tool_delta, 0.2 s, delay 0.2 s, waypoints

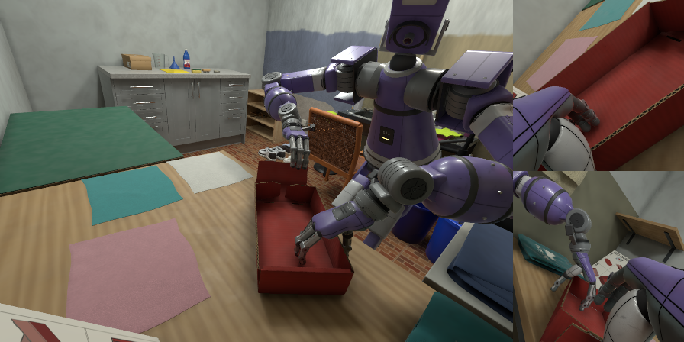R 153 302 626, 2 82 -58, 1 -58 -82, 58, tips 15 9 125, 21 82 125, 4 82 125, -12 82 121. L 180 385 380, 2 100 0, 100 -2 2, 85, tips 15 3 124, 21 -97 125, 4 -97 125, -13 -97 122. Base. Camera 406, 4 46 89, 100 -8 0

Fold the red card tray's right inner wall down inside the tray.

R495536501500499501483t500508499r500500500 L501503508497501500499t500499500i500499500m501503501r500500500 B500500500
